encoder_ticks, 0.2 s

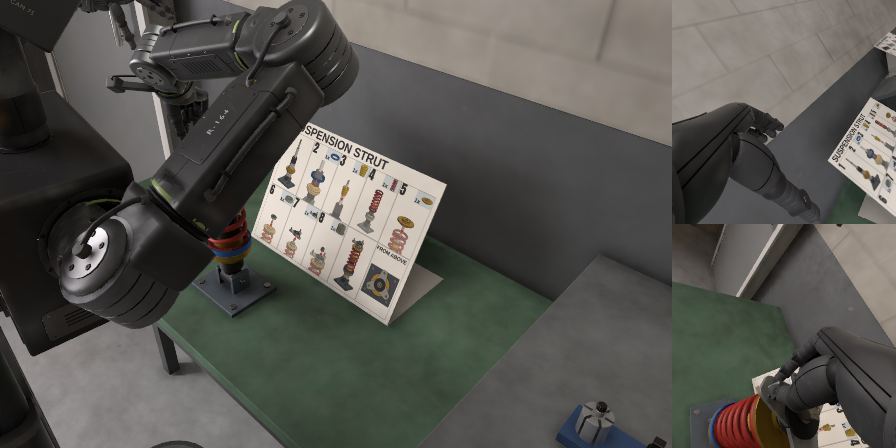R joints 124 2 -95 115 83 -57 73, 321 172 365, 0 0 -100, 63 77 0, 0, tips 13 31 104, 14 46 105, 6 36 57, -8 34 51, -18 33 46. L joints 127 107 -96 101 133 -65 -34, 401 451 461, 41 -43 -81, -71 41 -57, 81, tips 13 10 103, 18 -89 104, 3 -90 105, -11 -90 102, -24 -88 86. Torso joints 680. Base. Camera -37 -694 835, 51 63 -59, 78 -63 0
3458,2071,969,3359,2994,1400,2874,0,13,31,104,14,46,105,6,36,57,-8,34,51,-18,33,46,3495,3268,958,3193,3560,1304,1662,81,13,10,103,18,-89,104,3,-90,105,-11,-90,102,-24,-88,86,680,0,0,2048

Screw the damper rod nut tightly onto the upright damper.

3472,2059,962,3351,2997,1391,2910,0,14,43,100,16,35,101,6,36,54,-8,34,50,-18,33,44,3495,3267,959,3193,3560,1303,1663,81,13,10,103,18,-89,104,3,-90,105,-11,-90,102,-24,-88,86,680,0,0,2048
